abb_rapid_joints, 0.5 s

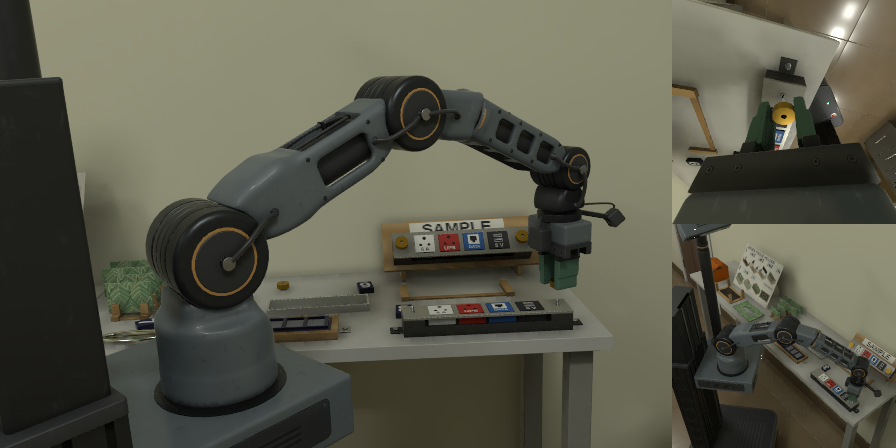R joints 11 59 57 0 64 -169, 654 -113 82, 0 0 -100, -37 -93 0, 26. Torso joints 490. Base. Camera -324 -649 458, 65 72 -24, 73 -68 -6
MoveAbsJ [10.8,58.7,57.4,-0.1,63.7,-169.1], vmax, fine, tool0;
g_MoveTo 25.6;
Set_torso [489.5];
Set_base [0.0,0.0,0.0];

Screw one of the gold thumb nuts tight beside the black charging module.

MoveAbsJ [10.6,59.8,57.0,-0.2,62.9,-168.9], vmax, fine, tool0;
g_MoveTo 1.5;
Set_base [0.1,0.0,0.0];
